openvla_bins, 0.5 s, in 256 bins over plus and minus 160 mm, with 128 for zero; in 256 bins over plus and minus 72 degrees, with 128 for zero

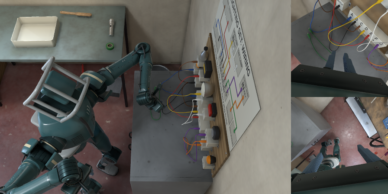R -243 344 1062, 1 52 85, -47 75 -46, 110. L 92 41 1537, 48 16 86, 57 69 -45, 25. Base. Camera 2421, -1 -52 -85

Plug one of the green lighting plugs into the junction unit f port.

128 128 128 128 128 128 255 103 72 219 128 107 94 59 128 128 128
